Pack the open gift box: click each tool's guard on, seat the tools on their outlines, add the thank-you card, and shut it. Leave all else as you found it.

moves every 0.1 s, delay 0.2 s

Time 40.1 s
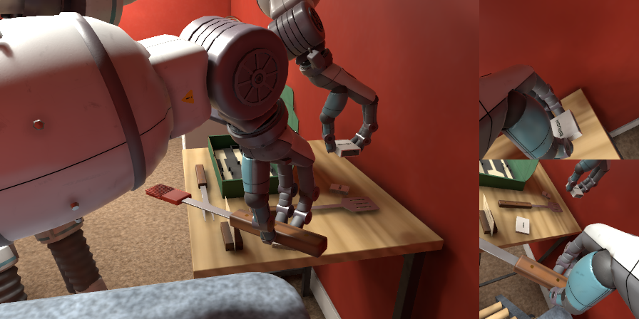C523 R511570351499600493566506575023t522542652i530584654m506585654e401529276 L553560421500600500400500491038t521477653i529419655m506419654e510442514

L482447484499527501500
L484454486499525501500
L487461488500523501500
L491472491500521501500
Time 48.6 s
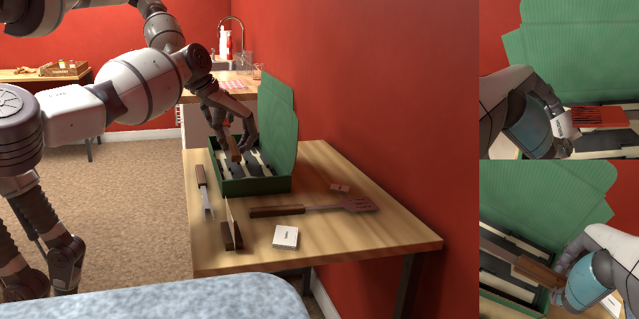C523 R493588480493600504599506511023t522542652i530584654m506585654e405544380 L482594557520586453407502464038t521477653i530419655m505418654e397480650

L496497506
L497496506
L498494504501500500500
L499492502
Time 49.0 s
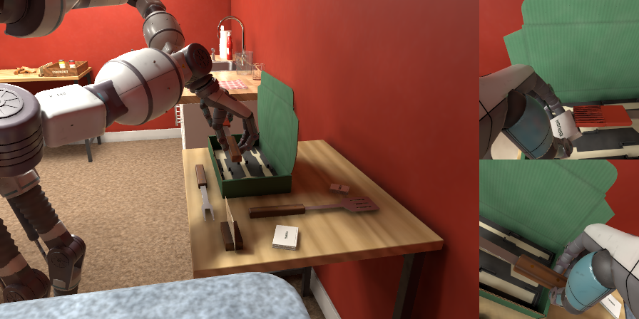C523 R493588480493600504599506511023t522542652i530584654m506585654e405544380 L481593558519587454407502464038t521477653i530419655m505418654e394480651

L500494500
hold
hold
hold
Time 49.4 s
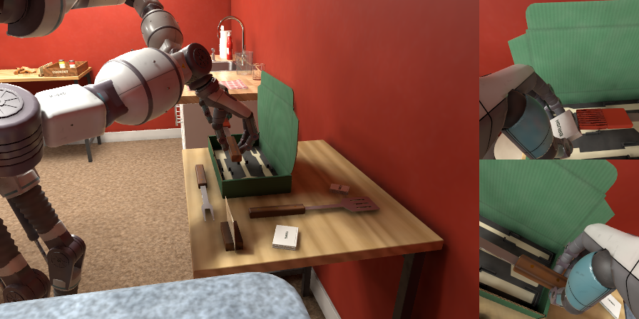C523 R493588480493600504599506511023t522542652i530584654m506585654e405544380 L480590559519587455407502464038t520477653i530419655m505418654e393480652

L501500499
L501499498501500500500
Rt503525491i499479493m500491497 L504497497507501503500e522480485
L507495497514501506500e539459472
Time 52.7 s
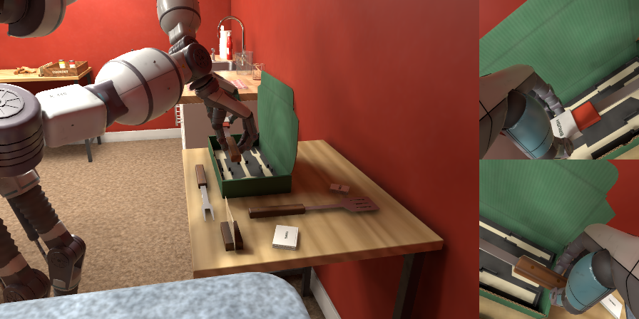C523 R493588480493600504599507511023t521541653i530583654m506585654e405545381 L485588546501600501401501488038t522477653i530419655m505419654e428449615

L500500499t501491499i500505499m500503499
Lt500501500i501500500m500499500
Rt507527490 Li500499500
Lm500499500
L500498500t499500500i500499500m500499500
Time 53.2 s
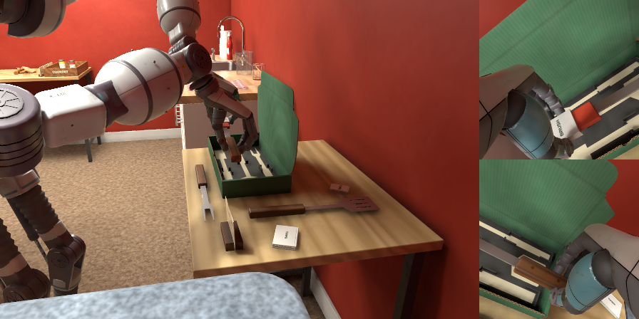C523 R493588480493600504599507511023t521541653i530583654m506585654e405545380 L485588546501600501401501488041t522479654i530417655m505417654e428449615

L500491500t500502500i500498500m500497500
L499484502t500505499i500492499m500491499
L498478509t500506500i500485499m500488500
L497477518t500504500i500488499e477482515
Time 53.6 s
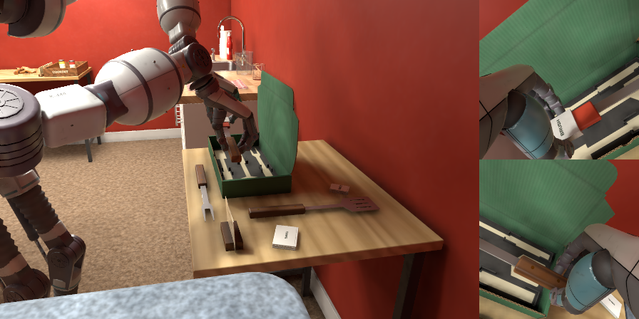C523 R494588480493600504599506511023t521541653i530583654m506585654e405544380 L485586546501600501401501488045t522480653i530415655m505415655e426447615

L496476526t499500500i500494500e472481518
R500499502500500501500 L495477529500501500500t500498500i500501500
R501504509499500506500 L492488523500507501500t500497500i500501500
R506502518498500510500 L491495516500513500500
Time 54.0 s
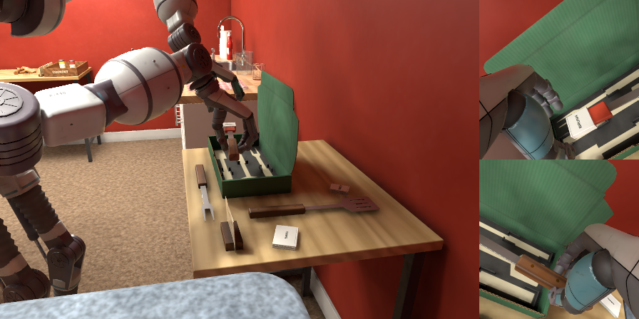C523 R494588480493600504599506511022t523541653i530583654m506583653e405545381 L484576553502600500401502488061t521484653i530402654m505404655e416440623

R508514531498500514500t504527490m500494498 L487509516500518501500t500498500
R509531537497500516500 L483522518500521501500
R511537535497500516500 L485523517500521501500e484512518
R513533527497499513500 L488518513500517501500
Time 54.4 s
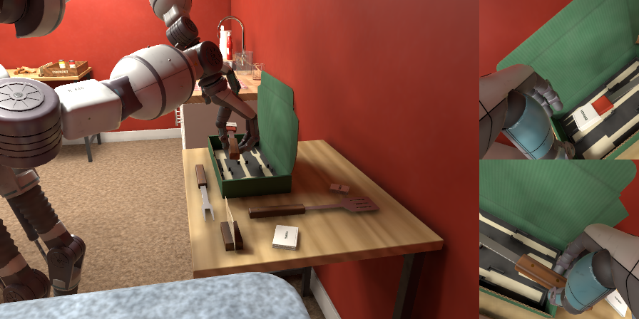C523 R495593488477597502597523510022t523541653i530583654m506583653e414545396 L479576561501600500400501508058t522481653i530403654m505404655e406443633

R508521513499500507500e510499527 L493509506500510501500
R503507503
hold
Rt503527490m500495499 L499499499500500500500
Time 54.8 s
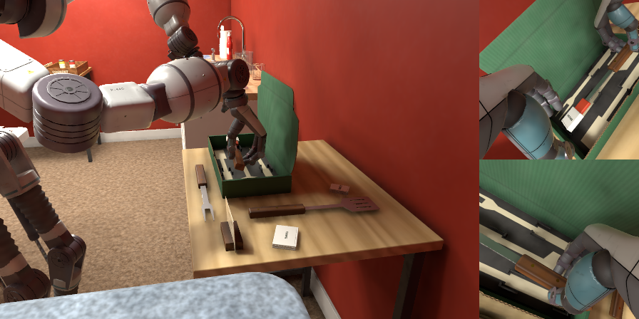C523 R498605498462592498592538510022t523541653i530583654m506583653e419545409 L475583565500600500404500528057t522481653i530403654m505404655e403444636

hold
hold
hold
R500500500
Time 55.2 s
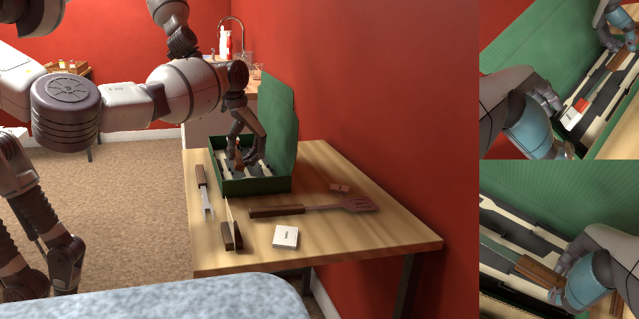C523 R498604497463593499592537510022t523541653i530583654m506583654e419545408 L475582565500600500404500529057t522481653i530403654m505404655e403444636

R500500500 L500500500
hold
R500500501
Rt502527490
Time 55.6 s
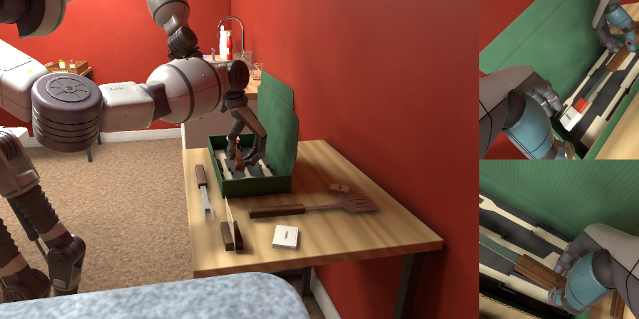C523 R498604498463593499592537510022t523541653i530583654m506583654e419545408 L475582565500600500404500529057t522481653i530403654m505404655e403444636

hold
R497502500503498501500
R491507500508495501500
R487512500511494502500
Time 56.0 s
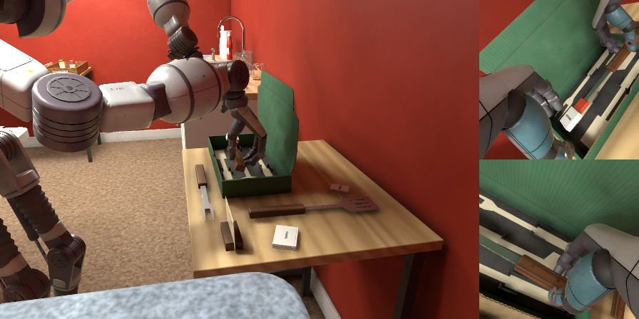C523 R498604498463593499592537510022t522541653i530583654m506584654e418545408 L475583565500600500404500529057t522481653i530403654m505404655e403444636

R487514500512494502500
R490513500509496501500
R492514500505498501500
R496512501
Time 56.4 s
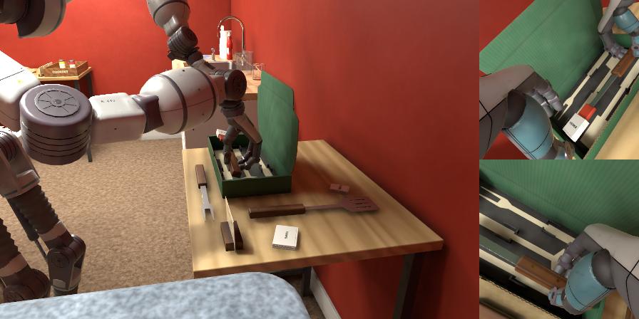C523 R493609498460591508590537523022t522541653i530583654m506584654e412552403 L475582565500600500404500529057t522481653i530403654m505404655e403444636

R499511500501500500500
R500509498
R500507495
R502504495499500500500
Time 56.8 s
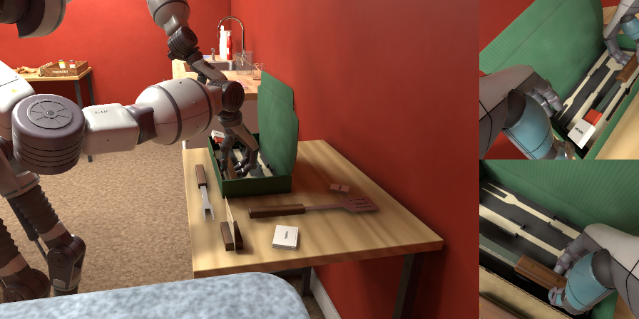C523 R492614499460591510590537525022t522541653i530583654m506584654e411555402 L475582565500600500404500529057t522481653i530403654m505404655e403444636

R503504498497500499500
R502504502495500499500
R501504504493500499500
R500504504494500498500
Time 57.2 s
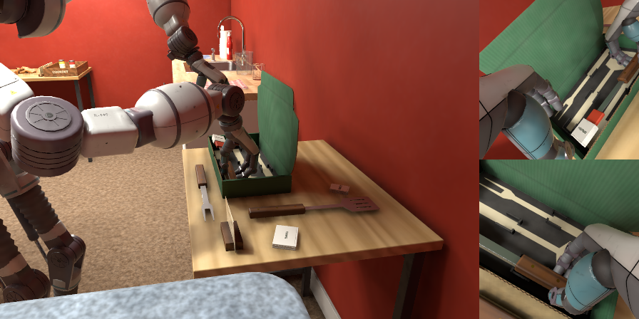C523 R492617497461592508590537523022t522541653i529583654m506584654e411554403 L475582565500600500404500529057t522481653i530403654m505404655e403444636

R498504502498500496500
R497504500
R498502499501499498500
hold
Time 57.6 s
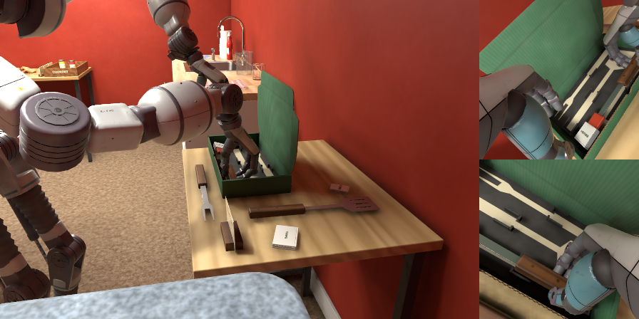C523 R492619498464593502591535521022t522541653i529583654m506584654e412554404 L475583565500600500404500529057t522481653i530403654m505404655e403444636

hold
hold
R500501500t501514496i500489497m500497499
R501500500500500501500t500501500i500500501m500500501
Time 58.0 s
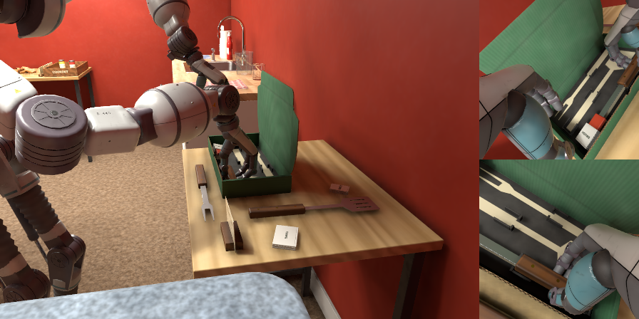C523 R492619498465594502592534522022t522541653i529583654m506583654e411554404 L475582565500600500404500529057t522481653i530403654m505404655e403444636

R502497500t500499500i500501500m500501500
R503493500500500502500m500501500
R504488501500500502500t500500499i500500499m500501499e507491501
R505482501500500502500t500500499i500501500m500501500
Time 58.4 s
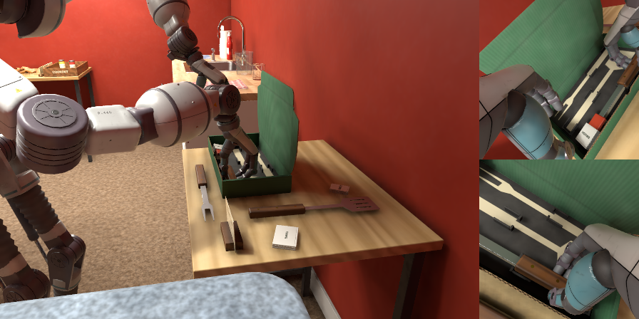C523 R492618498464593502591535522026t522539653i530585655m506585654e412554405 L475583565500600500404500529057t522481653i530403654m505404655e403444636

R507475502t500498500i500503500m500503500
R508468502500500501500t500494500i500503500m500502500
R508461503t499493500i500501500m500501500
R508460502t499494500m500499500
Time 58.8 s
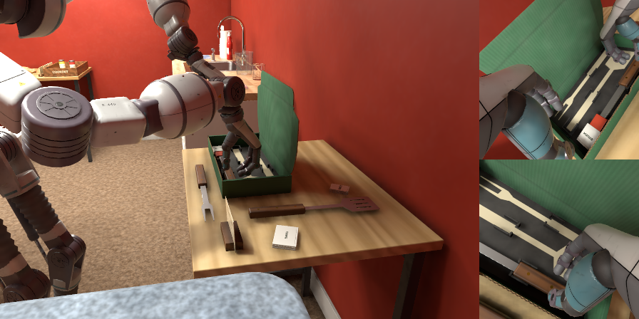C523 R495610499462592502590537522029t522538653i530587654m506587654e416549405 L475582565500600500404500529057t522481653i530403654m505404655e403444636

R505474502i500498500
Rm500499500
hold
hold
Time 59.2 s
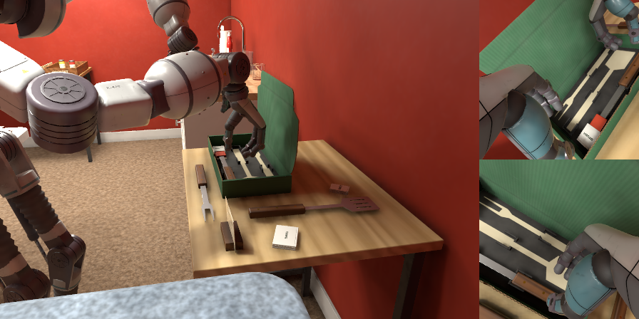C523 R497597499462592502590537522035t521531653i530587654m506586654e419544406 L475582565500600500404500529057t522481653i530403654m505404655e403444636

hold
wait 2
R500500499
hold
hold
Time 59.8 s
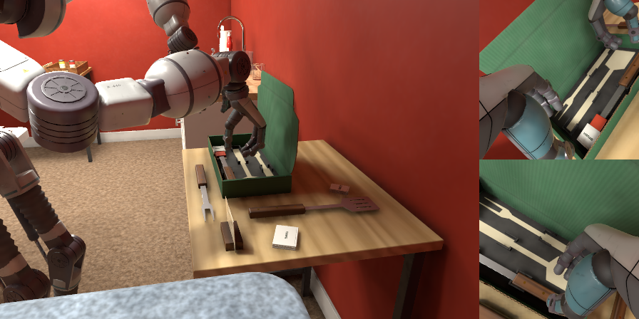C523 R497597499461592502590537522035t521531653i530586654m506586654e419544406 L475582565500600500404500529057t522481653i530403654m505404655e403444636

hold
R486505516499501491500t500498501i500501501m500501501e495505495
R473509532499502483500
R464513541500501478500t500498500i500501500
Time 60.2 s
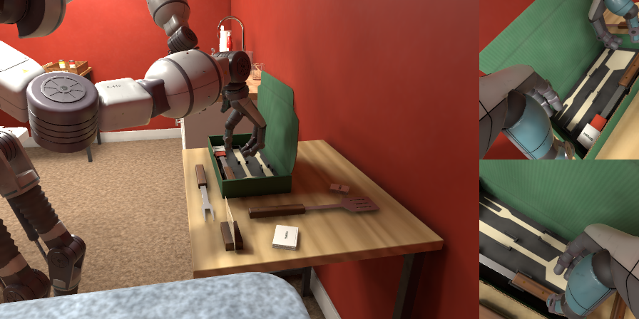C523 R496597501465594502592534521036t521530653i530586654m506586654e418545405 L475582565500600500404500529057t522481653i530403654m505404655e403444636

R466512539500501478500
R468515537500501479500
R472518533501501482500
R482522522501501488500e490519509
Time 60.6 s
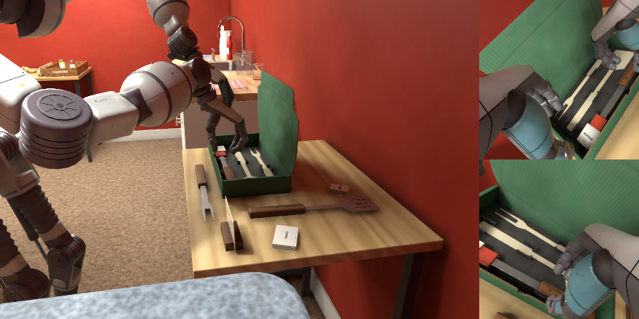C523 R484603517495600501598504519038t521529653i530587654m506587655e412554406 L475582565500600500404500529057t522481653i530403654m505404655e403444636

R493524511500500494500
R502521504
R506517502
R510508501
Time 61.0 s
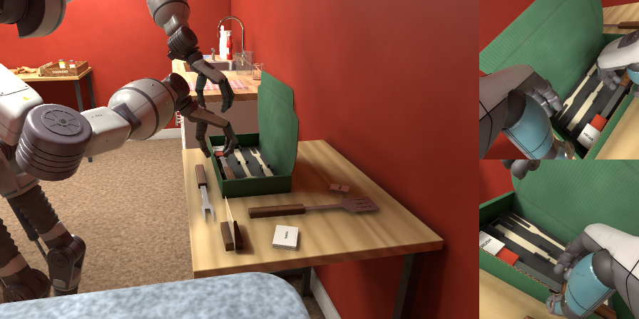C523 R480612524507600501598493518039t521528653i530587654m506587655e409561409 L475582565500600500404500529057t522481653i530403654m505404655e403444636

R512503502
R513500502
R513500502t500502500
R509500501
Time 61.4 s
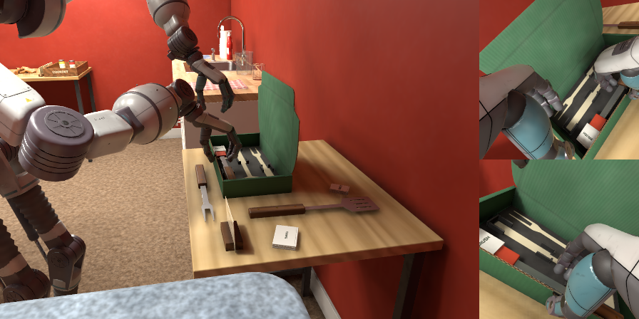C523 R485614524507600501598493518041t521526653i530587654m506587655e410561412 L475582565500600500404500529057t522481653i530403654m505404655e403444636

R504500501t500504500
hold
Rt500504500
hold
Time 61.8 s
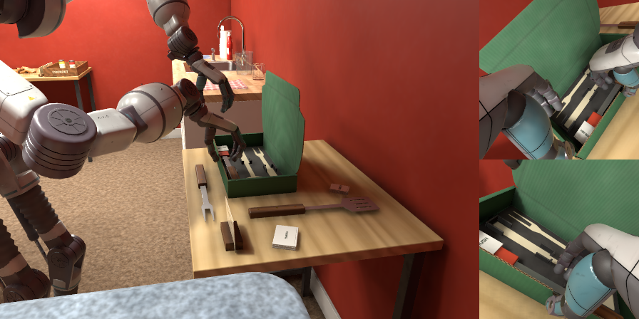C523 R487614525507600501598493518039t521528653i530587654m506587655e410560413 L475582565500600500404500529057t522481653i530403654m505404655e403444636

hold
R503501501
R506501501
R505500501t501502499e503496502
R502499500
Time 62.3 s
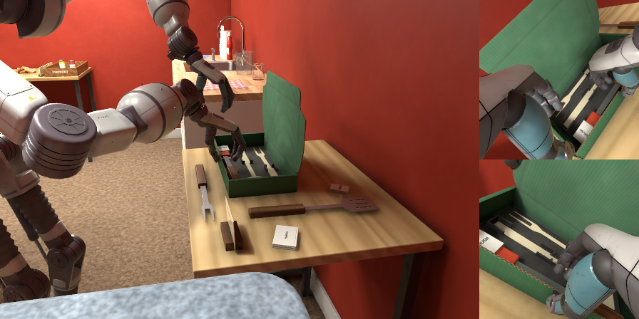C523 R488614525507600501598493518038t521529654i530587654m506587655e410560413 L475582565500600500404500529057t522481653i530403654m505404655e403444636

R498494499
R494488499t500501500
R494479499t500499500
R496473499e506490496
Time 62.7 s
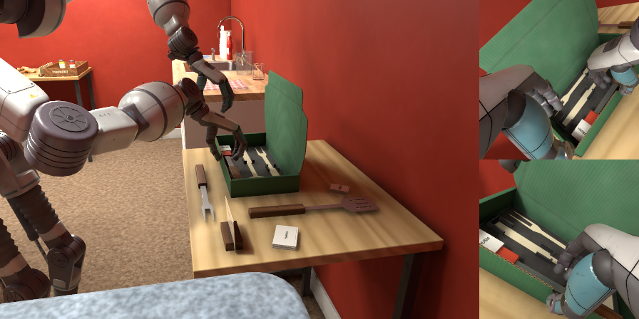C523 R487612525507600501598493518036t522531653i530587654m506587655e411559412 L475583565500600500404500529057t522481653i530403654m505404655e403444636

R497471499e508487496
R498470499t500497500i500502500m500502499e508487496
R501471494500499501500t500494500i500505500m500506499e507487493
R504471487500498501500t500491500i500508500m500509500e506485487
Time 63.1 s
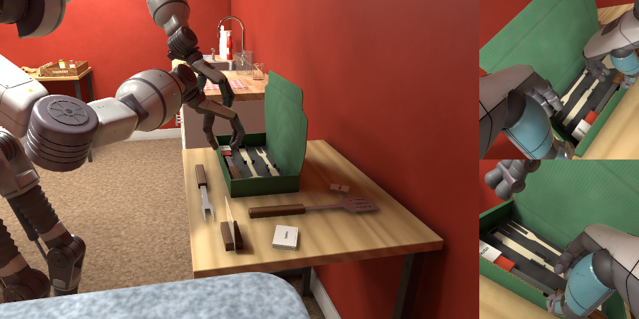C523 R486600524507600502598493518038t522529653i530588654m506587655e414555411 L475582565500600500404500529057t522481653i530403654m505404655e403444636

R510471475500497501500t500492500i500508500m500508500
R513471465500496502500
R518472454499495502500m500502500
R520473447499495502500e495475458
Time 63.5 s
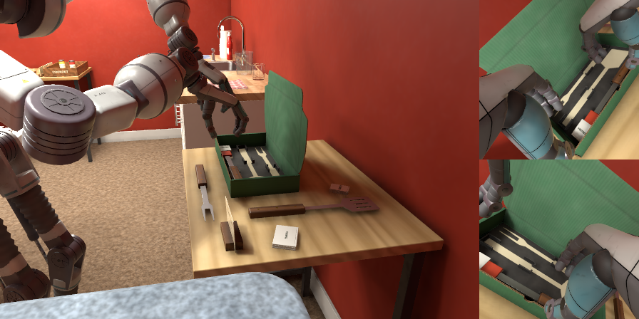C523 R489588515506600502597494522056t522520653i530596654m506597654e415548402 L475583565500600500404500529057t522481653i530403654m505404655e403444636

R522474441500495501500e491474455
R523476438500495502500e488475456
R524480436500495502500e486478459
R524483437500495502500e486480462
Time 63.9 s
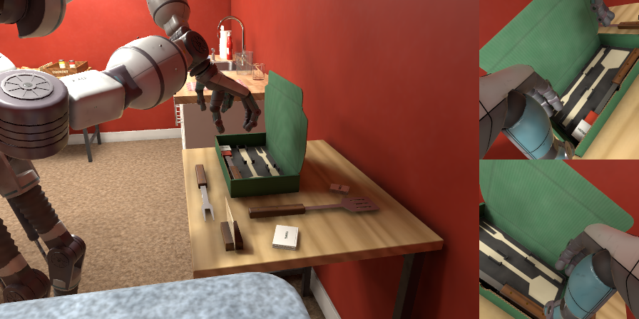C523 R497577492504600501595496530058t522519653i530597654m506597654e411538384 L475582565500600500404500529057t522481653i530403654m505404655e403444636

R523487440500495501500e486483467
R522491444499495501500e487485473
R519497451499495501500
R516502459500496501500
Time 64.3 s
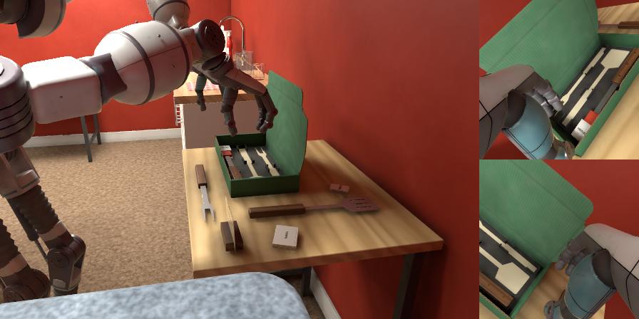C523 R506572466502600501593498537058t522519653i530597654m506597654e405531371 L475582565500600500404500529057t522481653i530403654m505404655e403445636

R511512470500497501500
R508515481499497501500
R503512491
hold
